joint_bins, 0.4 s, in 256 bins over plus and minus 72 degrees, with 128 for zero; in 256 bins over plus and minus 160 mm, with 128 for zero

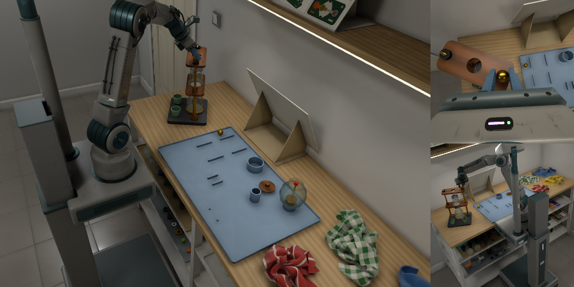R joints -23 17 20 97 -41 50 -111, 554 293 363, 56 -5 -83, -9 -100 0, 28. Torso joints 602. Base. Camera -140 -964 1024, 43 65 -63, 86 -51 7

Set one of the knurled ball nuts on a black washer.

128 128 128 128 129 128 127 89 128 128 128 128
